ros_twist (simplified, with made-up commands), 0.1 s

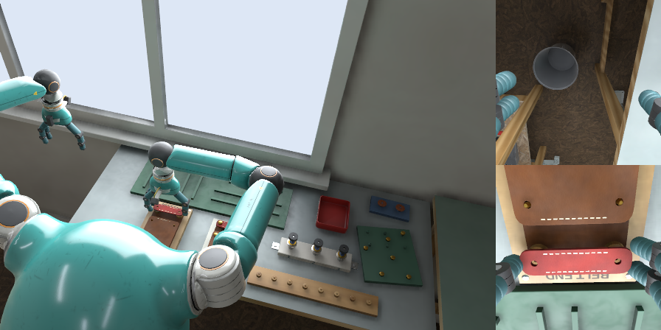R 425 20 46, 1 -1 -100, -1 100 -1, 91, tips 0 -57 145, 12 52 147, -12 51 147. L 527 405 130, 0 1 -100, -1 -100 -1, 106, tips 0 62 145, 12 -61 147, -12 -61 147. Base. Camera -398 -359 1158, 69 12 -71, 23 -97 7

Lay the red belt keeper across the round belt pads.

right_twist: {linear: {x: 0.000, y: 0.002, z: -0.009}, angular: {x: 0.00, y: 0.00, z: 0.00}}
right_gripper: {position: 0.077}
right_thumb: {thumb_x: 0.000, thumb_y: 0.000, thumb_z: 0.000}
right_index: {index_x: 0.000, index_y: 0.000, index_z: 0.000}
right_middle: {middle_x: 0.000, middle_y: 0.000, middle_z: 0.000}
left_twist: {linear: {x: 0.000, y: 0.000, z: 0.000}, angular: {x: 0.00, y: 0.00, z: 0.00}}
left_gripper: {position: 0.106}
left_thumb: {thumb_x: 0.000, thumb_y: 0.000, thumb_z: 0.000}
left_index: {index_x: 0.000, index_y: 0.000, index_z: 0.000}
left_middle: {middle_x: 0.000, middle_y: 0.000, middle_z: 0.000}
cmd_vel: {linear: {x: 0.000, y: 0.000}, angular: {z: 0.00}}
